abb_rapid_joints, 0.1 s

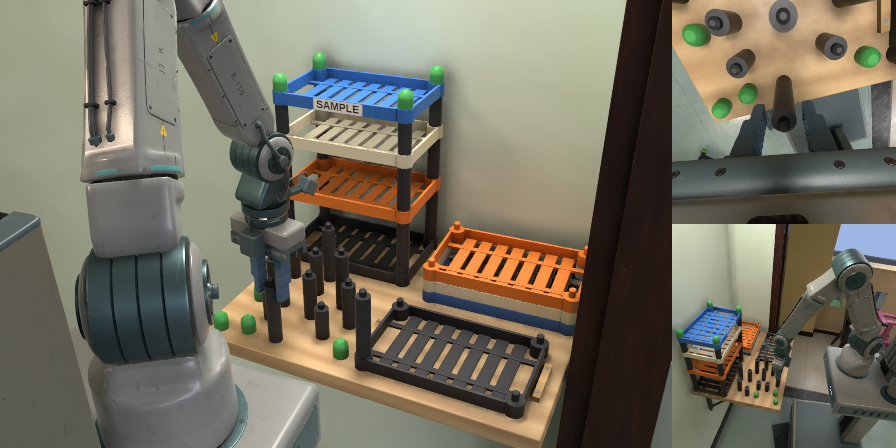R joints -30 31 -25 133 33 24 -6, 393 55 858, -1 0 -100, -28 -96 0, 35. Torso joints 523. Base. Camera -438 -397 1473, 81 33 -47, 37 -93 -3
MoveAbsJ [-30.3,31.0,-24.6,133.0,33.4,23.6,-6.5], vmax, fine, tool0;
g_MoveTo 34.9;
Set_torso [523.0];
Set_base [0.0,0.0,0.0];

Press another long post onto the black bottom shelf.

MoveAbsJ [-28.0,32.8,-22.0,133.1,35.3,21.2,-8.4], vmax, fine, tool0;
Set_base [-0.1,0.0,0.0];
